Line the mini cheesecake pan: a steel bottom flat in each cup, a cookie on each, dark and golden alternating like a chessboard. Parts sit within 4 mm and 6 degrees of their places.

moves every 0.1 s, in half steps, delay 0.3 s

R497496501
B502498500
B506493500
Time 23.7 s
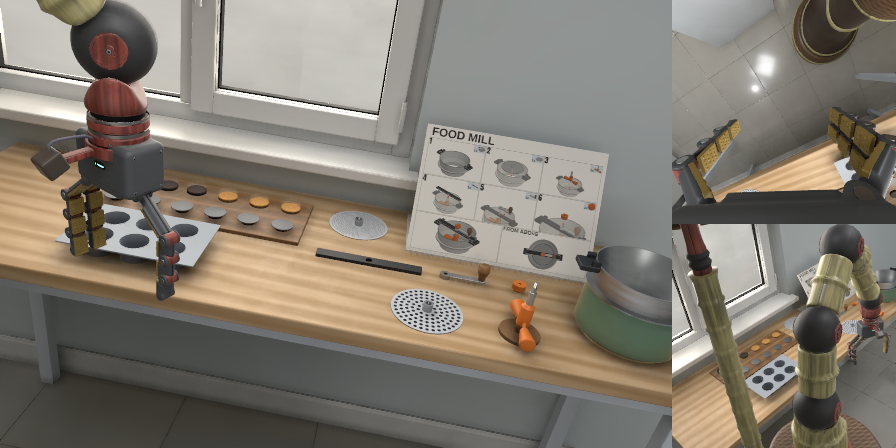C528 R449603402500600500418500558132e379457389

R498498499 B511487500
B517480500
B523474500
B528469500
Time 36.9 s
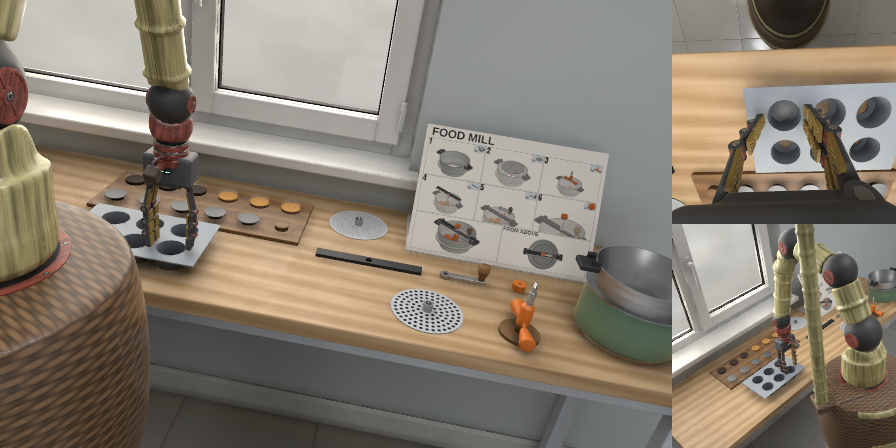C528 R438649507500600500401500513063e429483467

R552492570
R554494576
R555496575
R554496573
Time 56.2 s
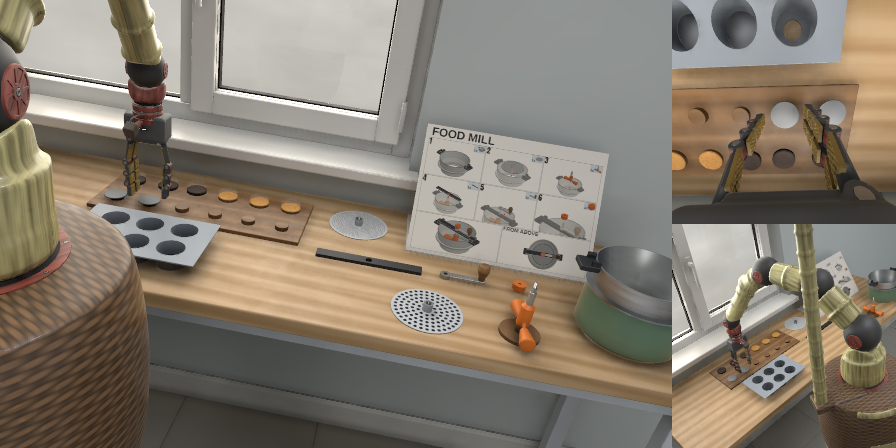C528 R410652561500600500401500513063e411506488

R498522499
R498520499
R501508498
hold
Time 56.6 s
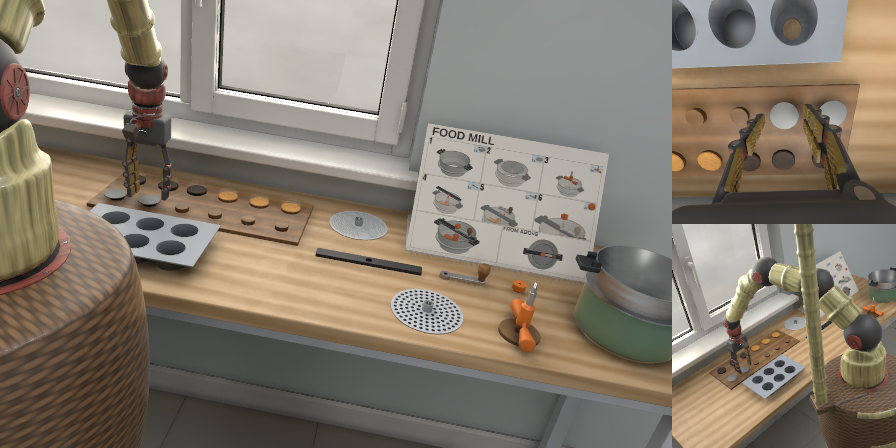C528 R410655562500600500401500513063e411509489

R501496496
hold
hold
R501496498500500500485
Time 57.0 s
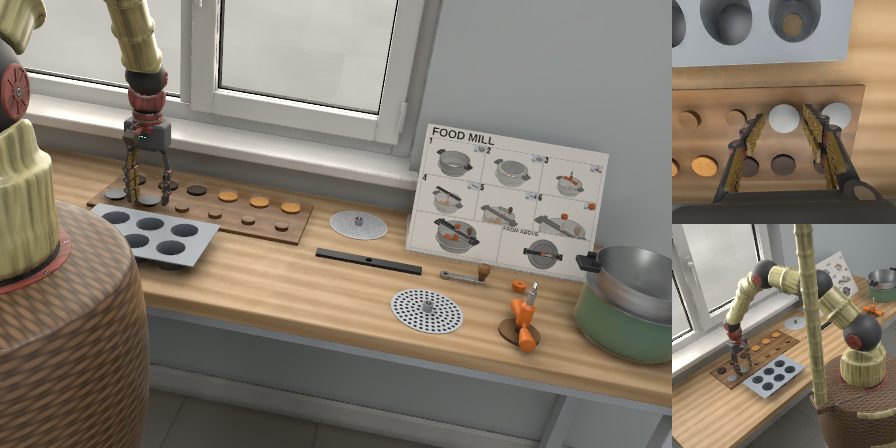C528 R410656562500600500401500513063e411510489

hold
hold
hold
hold
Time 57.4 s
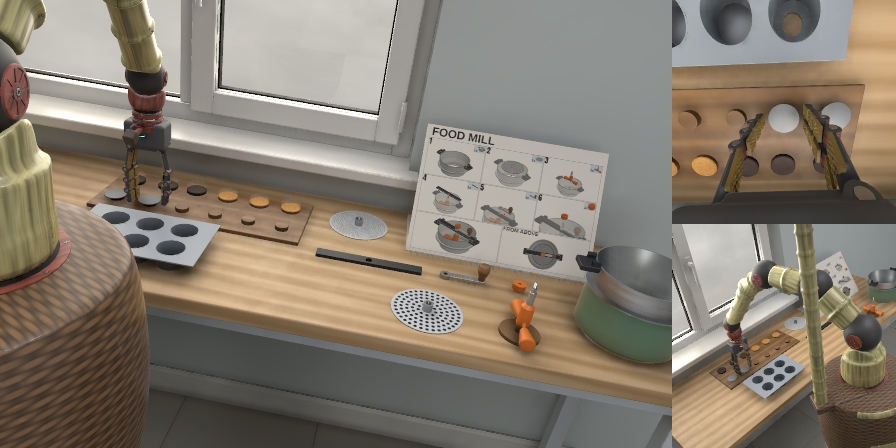C528 R410656562500600500401500513063e411510489

hold
hold
hold
R499494497
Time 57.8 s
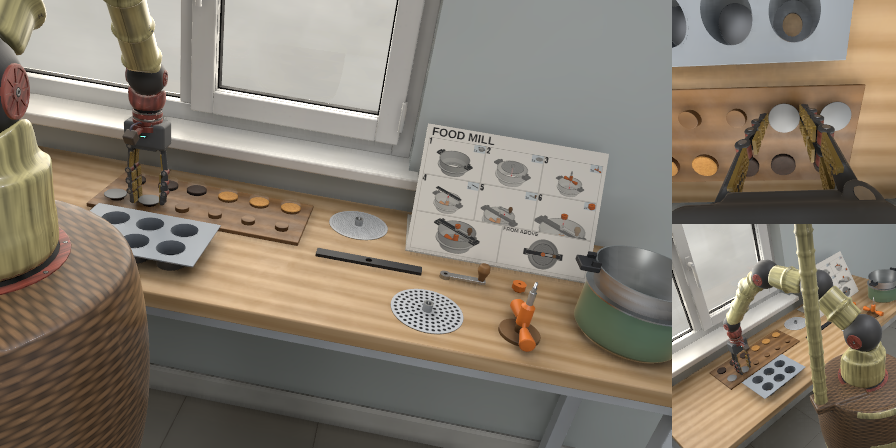C528 R410656562500600500401500513050e411510489

R499484497
R499472494
R497458483
R495452465
R489456439
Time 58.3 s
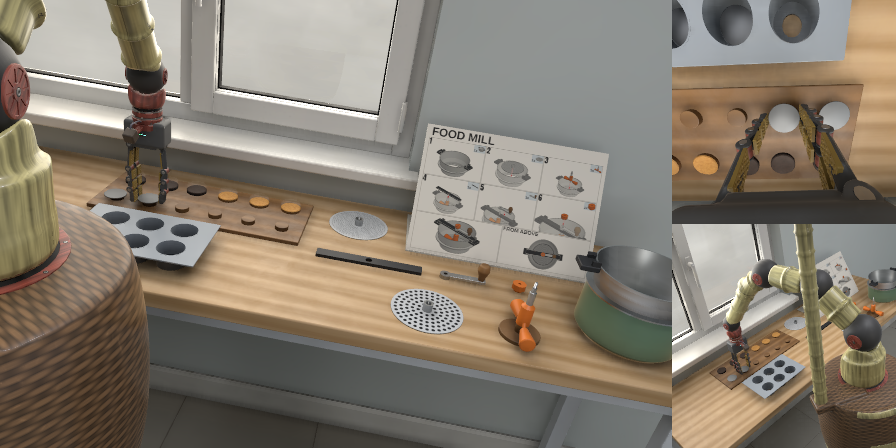C528 R410653562500600500401500513050e411507488

R483470415
R480484402500500500500
R480492402
R480496402
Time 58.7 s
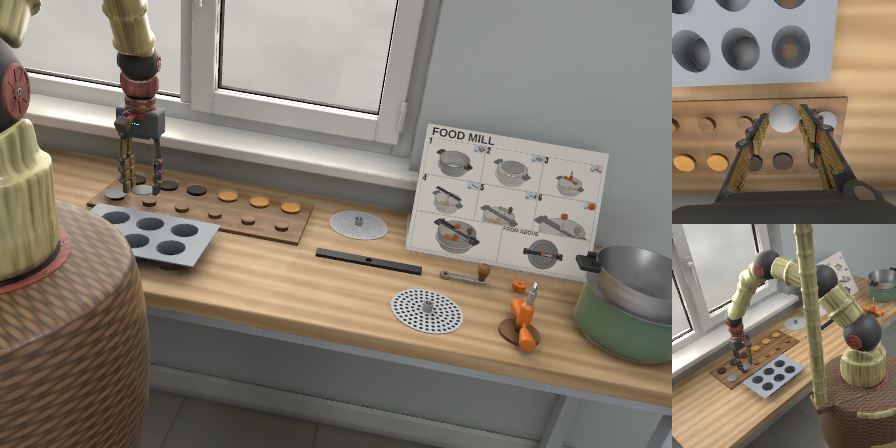C528 R408646552500600500401500513050e410499484

R481496404
R483500405
R484504411
R485510427
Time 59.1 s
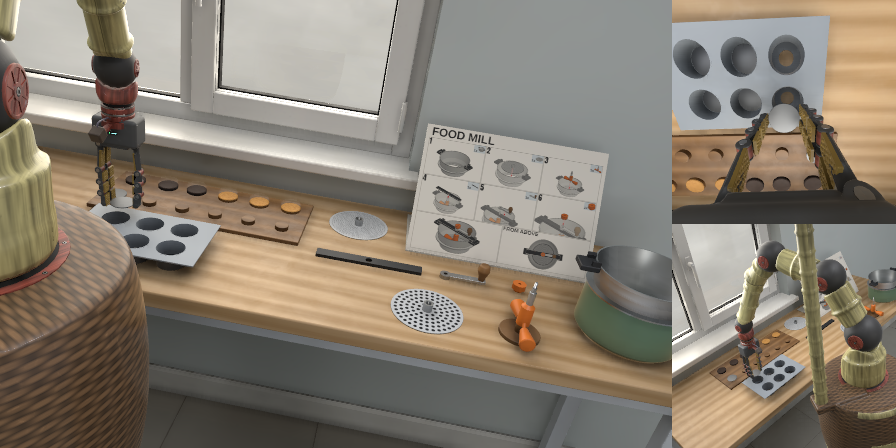C528 R403645529500600501401500513050e407486473

R488514443
R493516461
R496514481
R500510490
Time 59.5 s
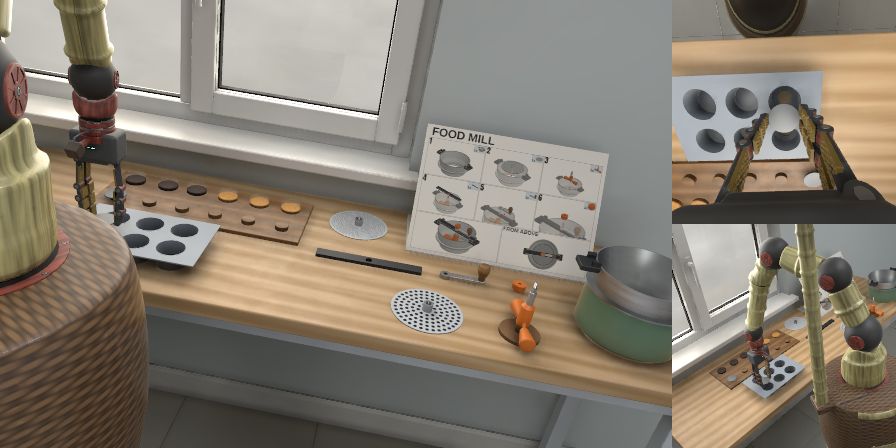C528 R400648513500600501401500513050e404484468

R501504496
hold
hold
R499496497500500500513
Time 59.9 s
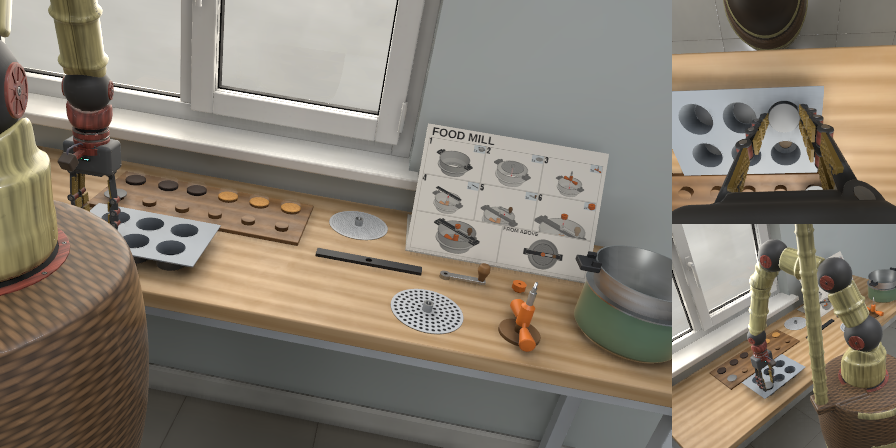C528 R399651511500600500401500513050e404485469

hold
hold
hold
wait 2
R501494498
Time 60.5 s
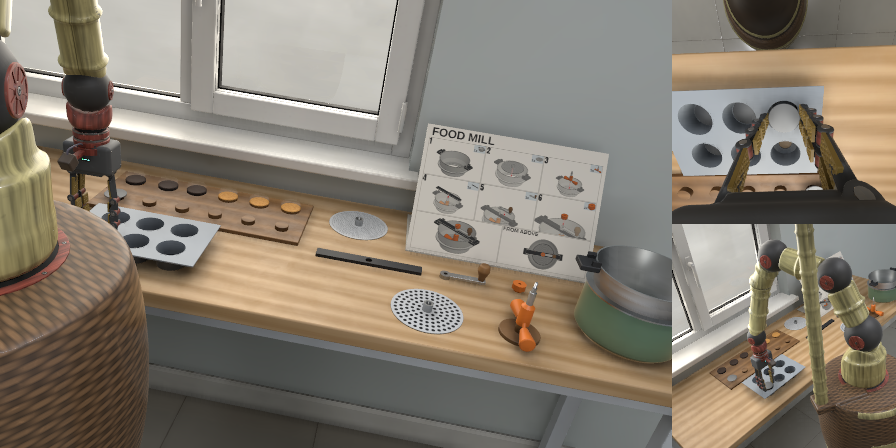C528 R399651511500600500401500513053e404485469

R499488504
R499480516
R494478537
R489480558
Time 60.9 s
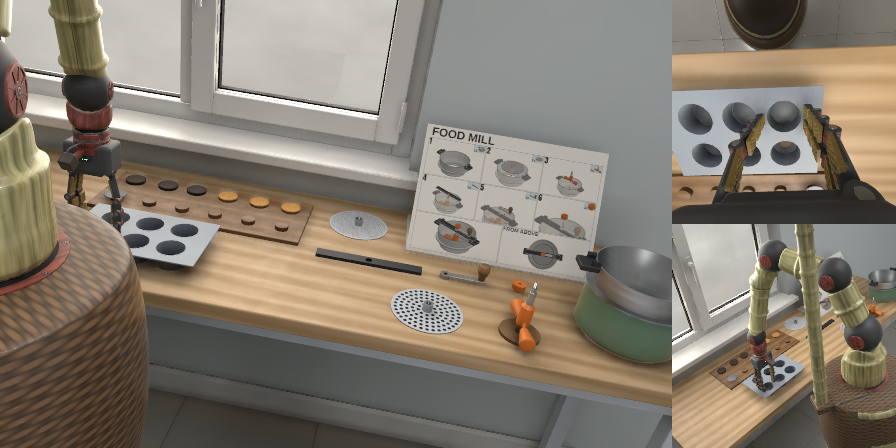C528 R399650511500600500401500513063e404485469

R485486582
R484492598
R482496604
R482496604
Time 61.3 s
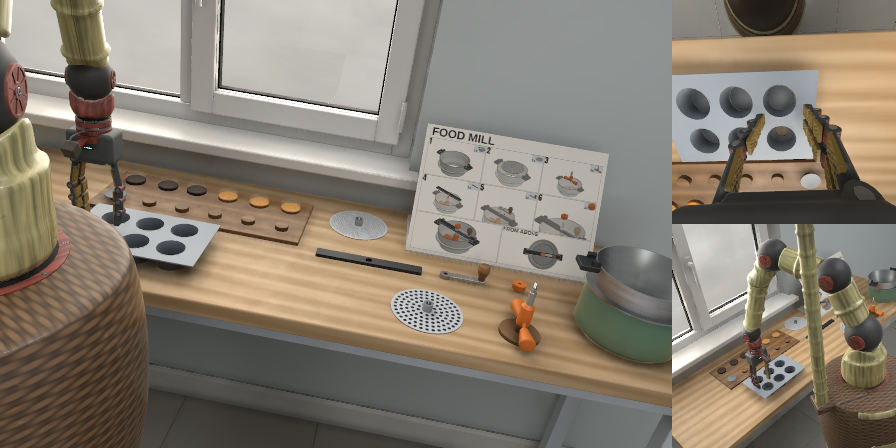C528 R397646521500600500401500513063e403486472

R483496602
R482500600
R484506586
R487512569
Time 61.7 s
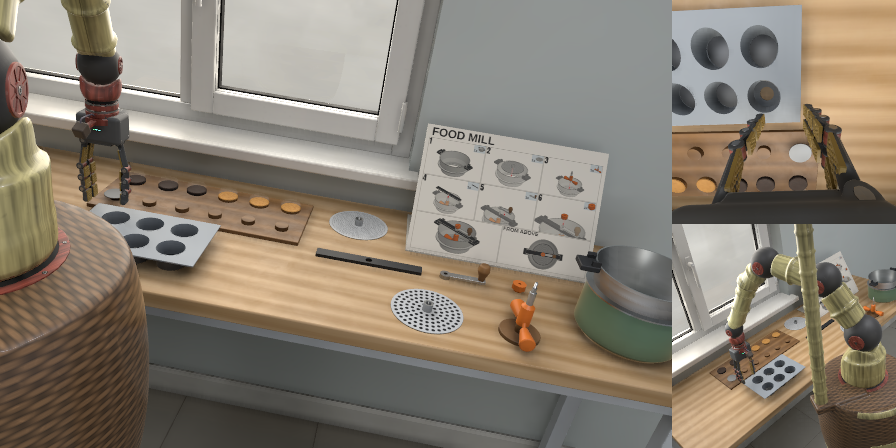C528 R393646544500600499401500513063e401496481

R491518545
R496518524
R500510507
R500502500
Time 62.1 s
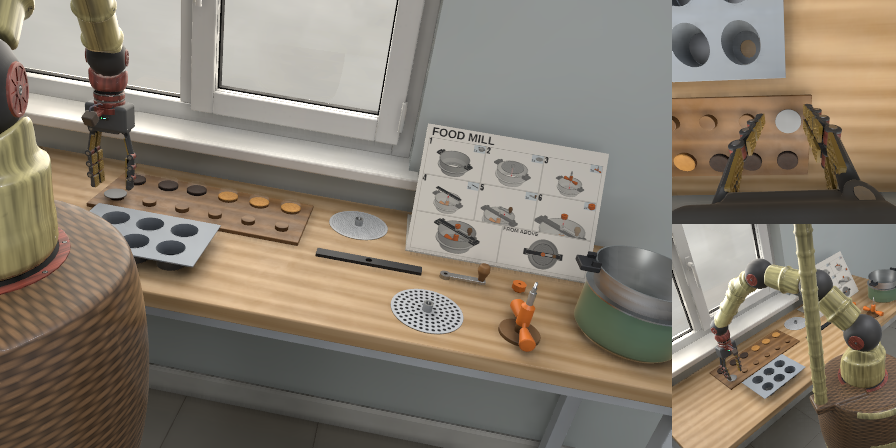C528 R390649563500600499401500513063e400507488

hold
hold
hold
R499510497
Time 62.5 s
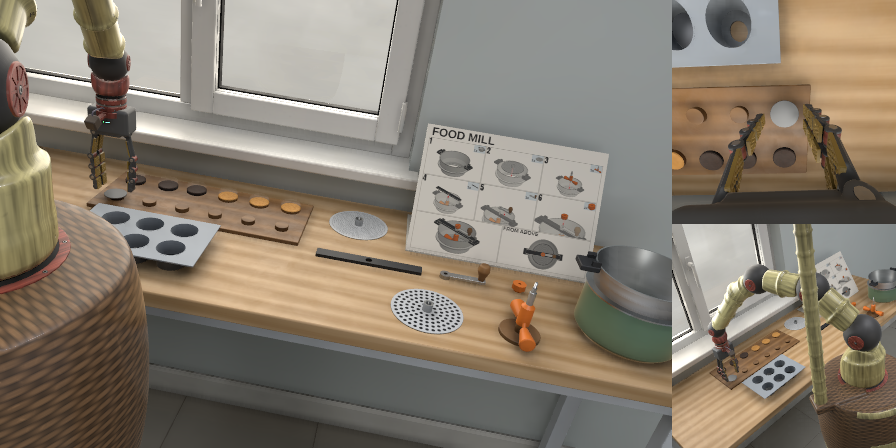C528 R390652565500600500401500513063e400509489

R501520496
R501520496
R499508497
hold
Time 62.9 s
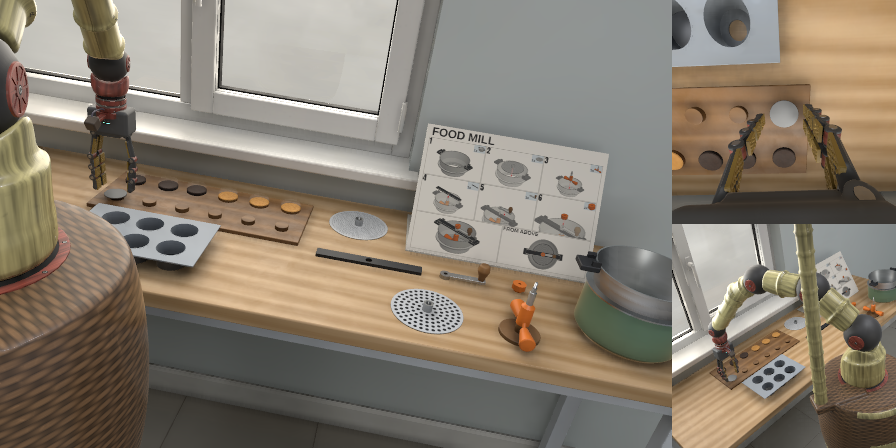C528 R390654565500600500401500513063e400511489

R501496496
hold
hold
R501496498500500500486
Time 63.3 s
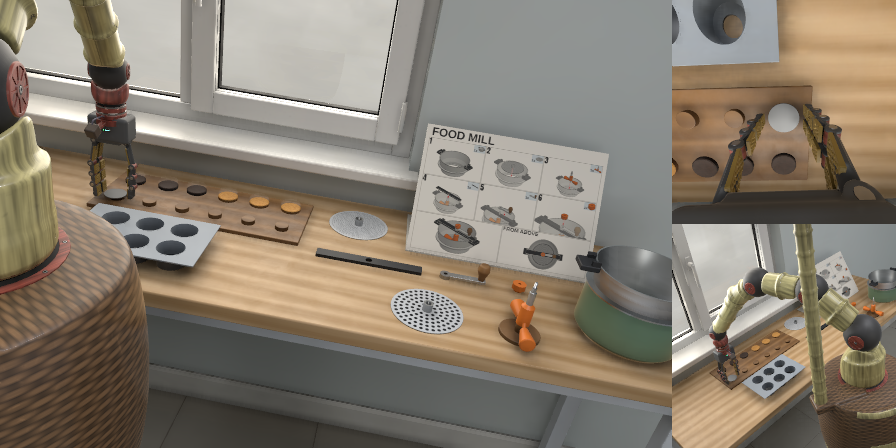C528 R389656565500600500401500513063e399512490

hold
hold
hold
hold
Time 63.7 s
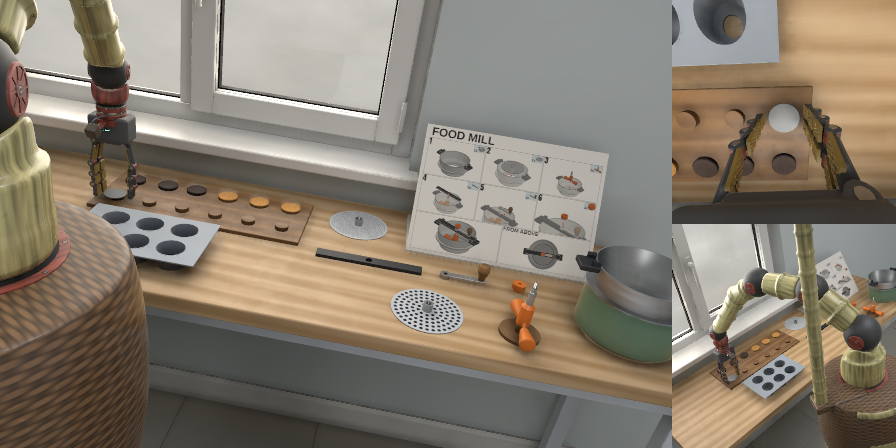C528 R390656565500600500401500513063e399513490

hold
R501494496
R499484497
R501474496
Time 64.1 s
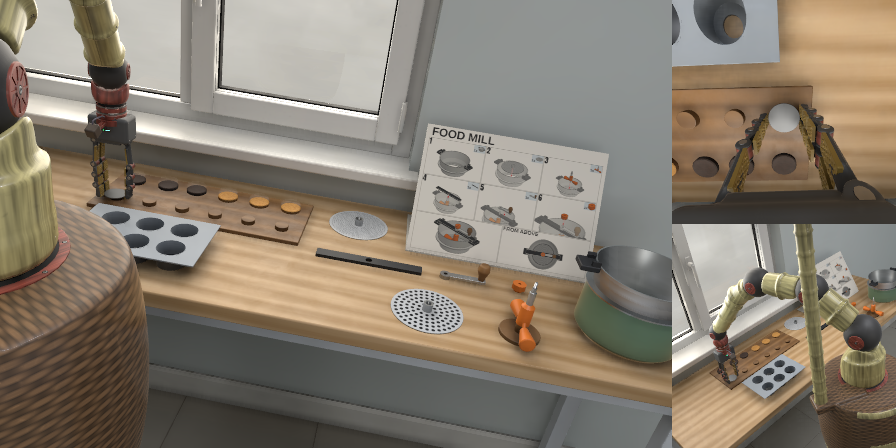C528 R390656565500600500401500513050e399512490

R504460488
R509452472
R518456449
R525470425
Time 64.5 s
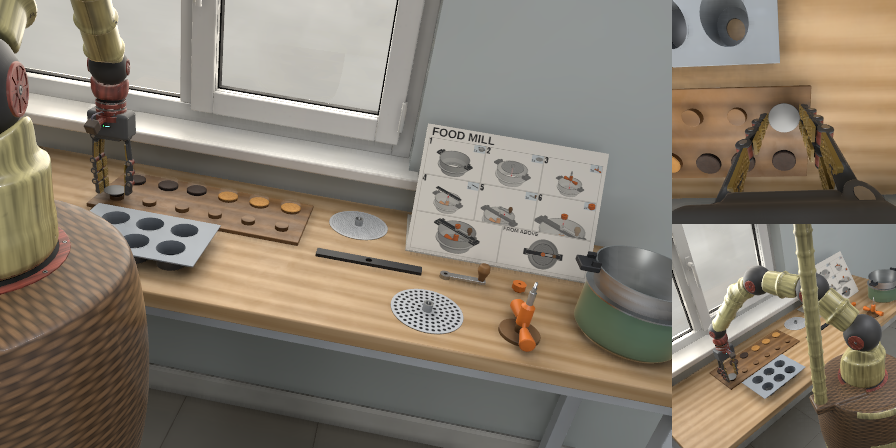C528 R390652564500600500401500513050e400508488

R530482414
R530490414
R528500417
R524506422
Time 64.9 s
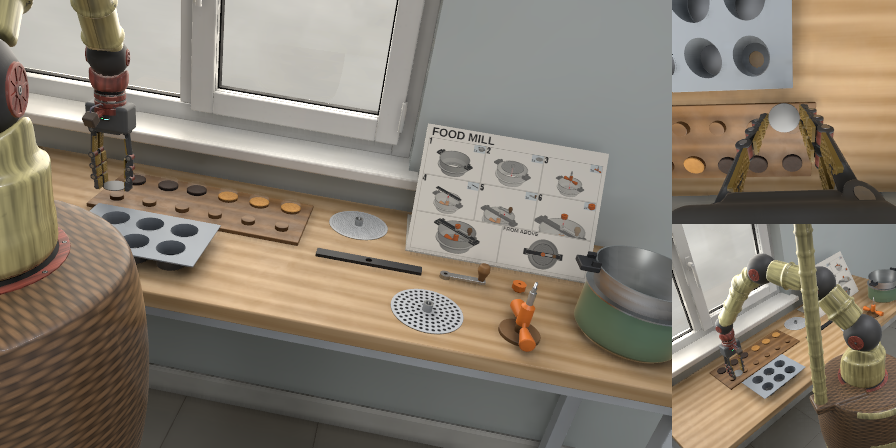C528 R394646552500600500401500513050e402499483

R521510434
R518514449
R513516467
R507514483
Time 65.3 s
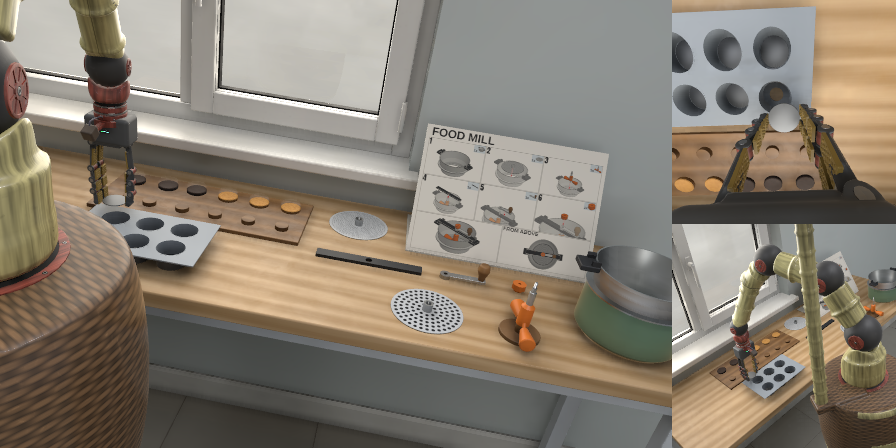C528 R400647534500600501401500513050e405490475

R501508491
R499502494
R499498497
hold
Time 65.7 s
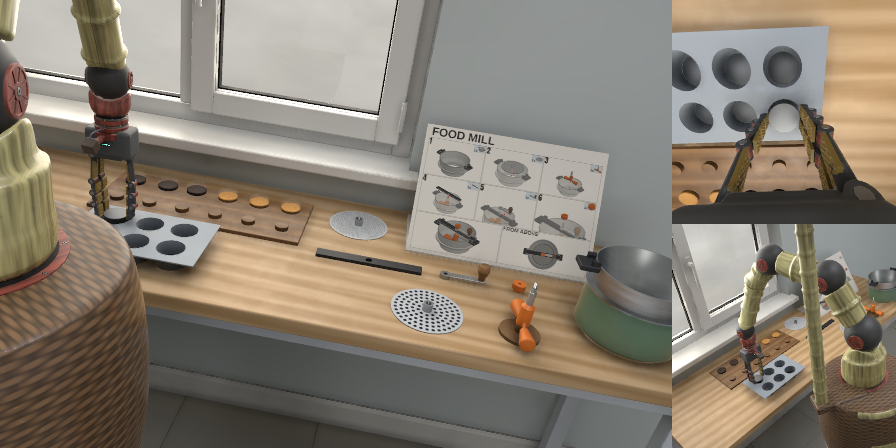C528 R402651530500600500401500513050e406491475

hold
R501496498500500500513
hold
hold
hold
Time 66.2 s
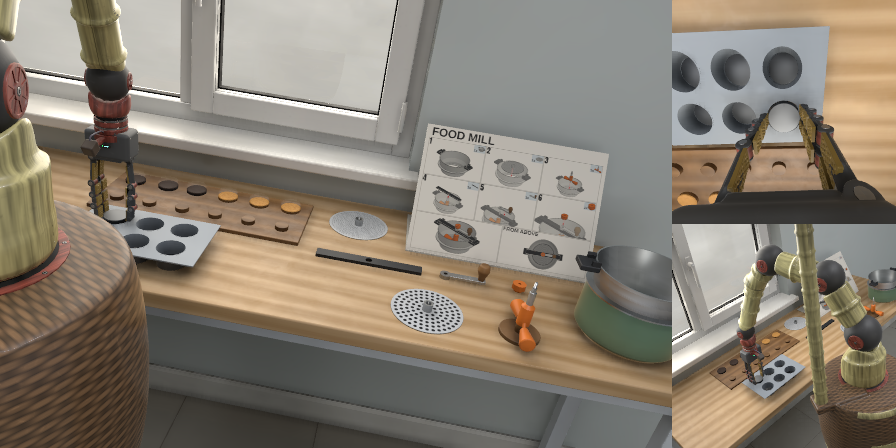C528 R402651530500600500401500513050e406491476

hold
hold
hold
hold
